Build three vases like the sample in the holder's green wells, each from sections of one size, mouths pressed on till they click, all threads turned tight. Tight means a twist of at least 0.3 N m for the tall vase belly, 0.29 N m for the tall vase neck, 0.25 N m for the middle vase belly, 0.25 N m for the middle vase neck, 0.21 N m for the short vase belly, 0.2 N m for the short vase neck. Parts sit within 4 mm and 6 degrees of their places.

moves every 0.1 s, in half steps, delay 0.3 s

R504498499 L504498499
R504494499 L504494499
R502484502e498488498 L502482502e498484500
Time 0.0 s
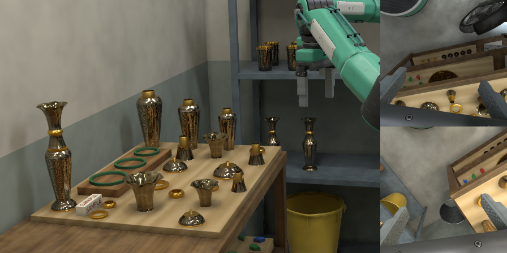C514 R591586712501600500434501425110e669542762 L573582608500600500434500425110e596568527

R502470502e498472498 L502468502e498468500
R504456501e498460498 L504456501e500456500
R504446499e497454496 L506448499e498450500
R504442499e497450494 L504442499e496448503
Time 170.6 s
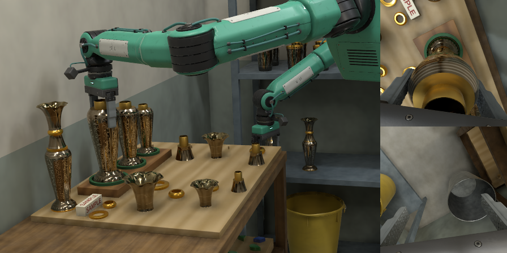C514 R560670778500600500434500425110e637570804 L435597645499600499443500582087e501543579

hold
L504500499
hold
L502496500
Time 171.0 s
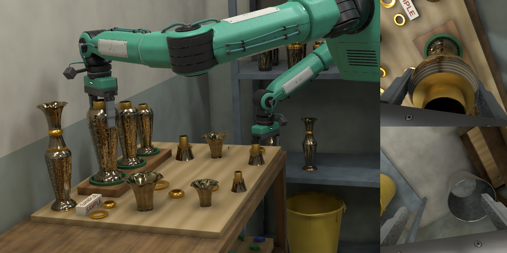C514 R559670778500600500434500425110e637570804 L435597645499600499443500582087e501543579

L502496500
hold
hold
L504498499500500500517
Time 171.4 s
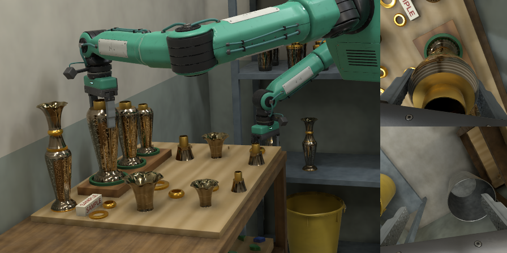C514 R559670778500600500434500425110e637570804 L435597645499600499443500582087e501543579

hold
hold
L502496502
hold
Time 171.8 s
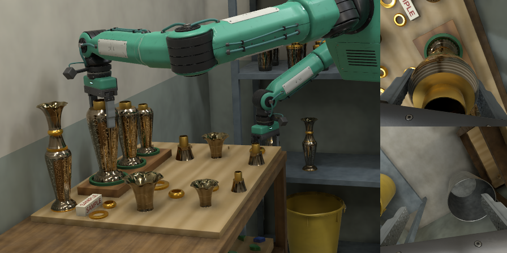C514 R559670778500600500434500425110e637570804 L435597645499600499443500582104e501543579

L504492501500506500500
L506482499
L506454497
L504426499
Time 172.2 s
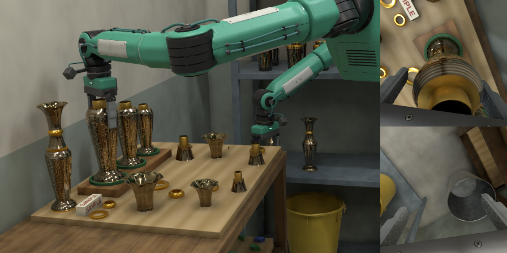C514 R559670778500600500434500425110e637570804 L435597645499600499444500583104e501543579

L504416499500500502500
L508422497
L526440487500492500500
L544460476500484500500
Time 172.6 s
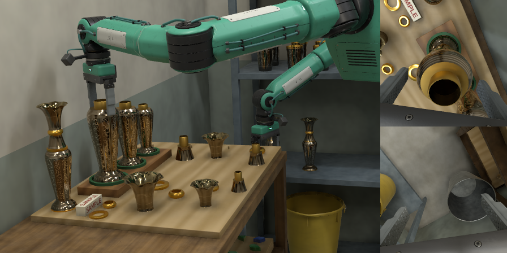C514 R559670778500600500434500425110e637570804 L435584645499600500445500584104e501540579

L552478464500474500500
L552486460500466498500
L547494459500462498500
L545500457500460498500
